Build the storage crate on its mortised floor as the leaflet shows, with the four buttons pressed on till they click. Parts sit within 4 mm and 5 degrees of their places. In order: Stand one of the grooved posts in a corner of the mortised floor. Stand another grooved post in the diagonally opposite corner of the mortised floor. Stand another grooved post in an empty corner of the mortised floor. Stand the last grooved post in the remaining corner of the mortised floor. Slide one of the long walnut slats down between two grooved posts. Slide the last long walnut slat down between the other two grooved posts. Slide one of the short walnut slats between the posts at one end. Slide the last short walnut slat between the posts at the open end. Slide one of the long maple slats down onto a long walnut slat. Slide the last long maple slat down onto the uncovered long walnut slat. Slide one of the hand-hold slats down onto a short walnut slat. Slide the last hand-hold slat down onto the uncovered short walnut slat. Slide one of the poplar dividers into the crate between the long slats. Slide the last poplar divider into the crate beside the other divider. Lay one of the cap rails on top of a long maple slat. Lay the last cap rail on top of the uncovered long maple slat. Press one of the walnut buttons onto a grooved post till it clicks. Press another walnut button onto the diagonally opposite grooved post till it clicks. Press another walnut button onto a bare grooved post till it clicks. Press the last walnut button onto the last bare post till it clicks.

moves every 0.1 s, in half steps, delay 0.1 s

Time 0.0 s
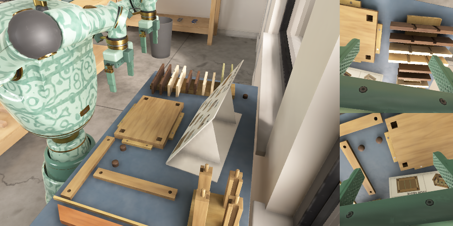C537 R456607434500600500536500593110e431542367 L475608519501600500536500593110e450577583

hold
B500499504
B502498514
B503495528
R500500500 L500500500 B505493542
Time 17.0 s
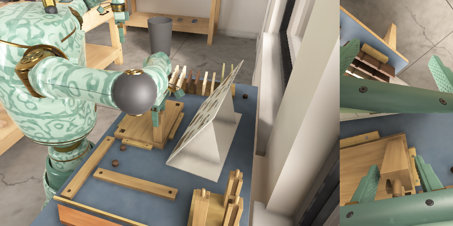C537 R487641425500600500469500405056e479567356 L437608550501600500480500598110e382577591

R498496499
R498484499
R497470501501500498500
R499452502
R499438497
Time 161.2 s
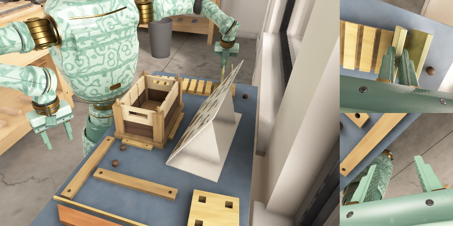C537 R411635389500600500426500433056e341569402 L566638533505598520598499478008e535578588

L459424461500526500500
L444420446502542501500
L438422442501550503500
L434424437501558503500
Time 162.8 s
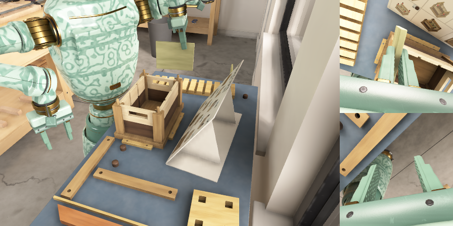C537 R411635389500600500426500433056e341569402 L507594481521598496478501403008e537554538

L413512433
L432522448
L452530464e481518442
L475532483e492528466
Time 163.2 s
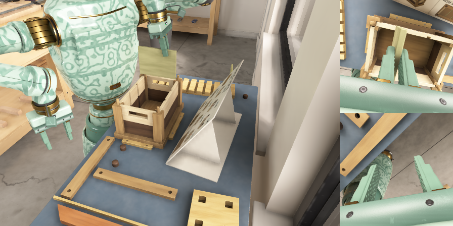C537 R411635389500600500426500433056e341569402 L492597468520598494469500405008e531554521

L492528494
L497514501
L499506502
hold
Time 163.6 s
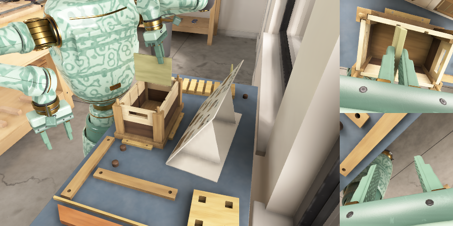C537 R411635389500600500426500433056e341569402 L490602467519598494469500405008e531557519

hold
L501508498498500499500
L501516498
L500520500
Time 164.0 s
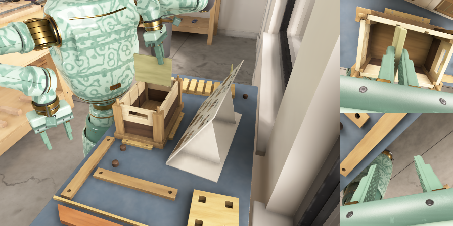C537 R411635389500600500426500433056e341569402 L490603466520598493469499405008e532559519

L499520502
L500516500
L499510502
L499504502
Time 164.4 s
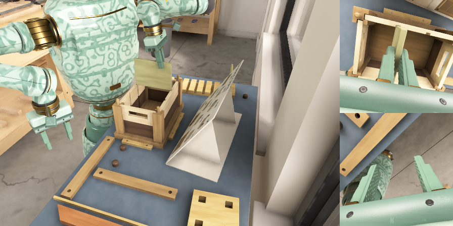C537 R411635389500600500426500433056e341569402 L490607466520598493469499405008e532561518

hold
L500500500
hold
L500502500
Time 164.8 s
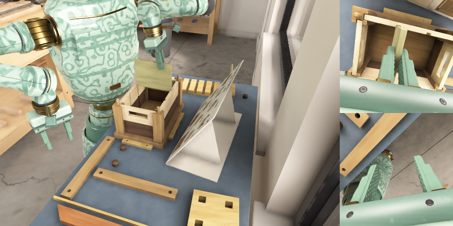C537 R411635389500600500426500433056e341569402 L490608466520598493469499405008e532562518

L497512501500502500500
L497528501
L499552502
L501572503
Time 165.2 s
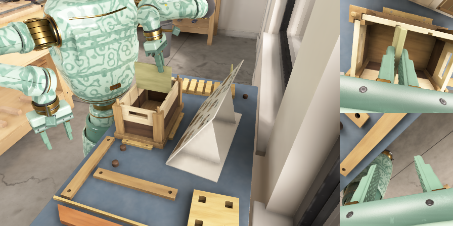C537 R411635389500600500426500433056e341569402 L490614466520598493469499405008e533566518

L498580503499500502500e505574496
L499578502
L499572502
L499560502
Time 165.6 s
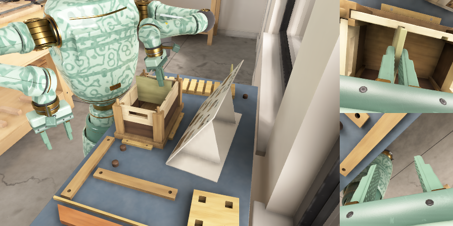C537 R411635389500600500426500433056e341569402 L490630466520598493469499405008e534580517

L496546502
L497532501
L499520502
L499512502
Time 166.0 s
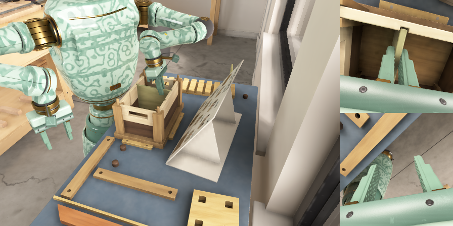C537 R411635389500600500426500433056e341569402 L490638466520598493469499405008e533586518

L499506502
hold
hold
L499498502500500500519
hold
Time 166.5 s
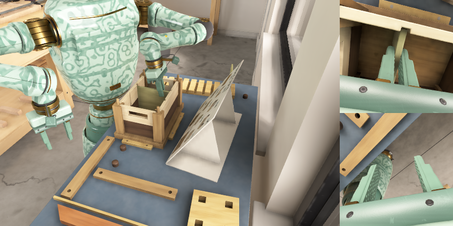C537 R411635389500600500426500433056e341569402 L490639466520598492469499405008e533587518

hold
hold
L500498500
L500484500
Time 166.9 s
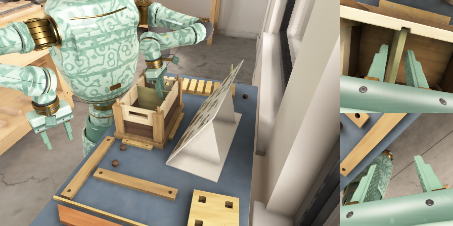C537 R411635389500600500426500433056e341569402 L490639466520598492469499405027e533587518

L500468500
L502452504500496500500
L511442509500490500500e506454509
L535436523500478500500
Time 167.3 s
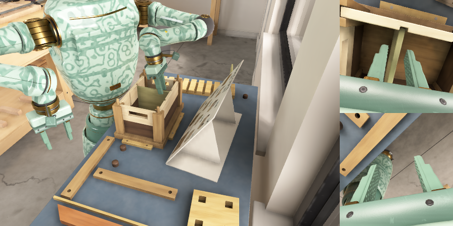C537 R411635389500600500426500433056e341569402 L490632467520598493471499404027e534580518

L560438540500464500500
L577446553500454500500
L586456559503450499500
L590466564503446499500
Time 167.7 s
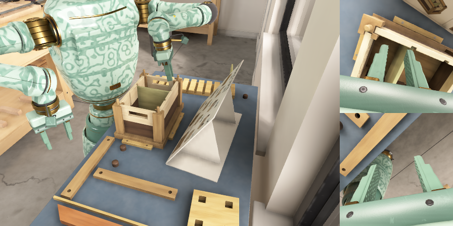C537 R411635389500600500426500433056e341569402 L501621474521598496492498400027e538571529

L591474565503442499500
L592482568500440500500e510490593
L592490568500438500500
L591496569503436499500
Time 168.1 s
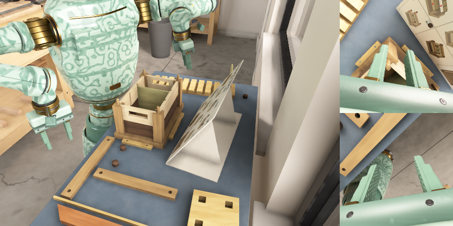C537 R411635389500600500426500433056e341569402 L521615489519598506536498407027e542565553

L592500571503436499500
L591504569501438498500
L592508571501440498500
L591510569503442499500
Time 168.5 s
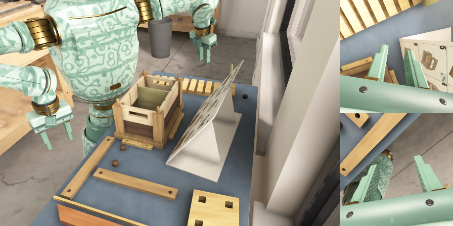C537 R411635389500600500426500433056e341569402 L538615501515598513570499428027e541566565

L589510568503446499500
L589512568501448498500
L588516570501454498500
L586522569501464498500
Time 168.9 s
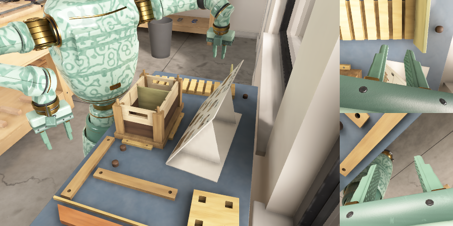C537 R411635389500600500426500433056e341569402 L558618517507598519593500464027e538569578

L582528564501476498500
L570536553
L553538540
L530534524
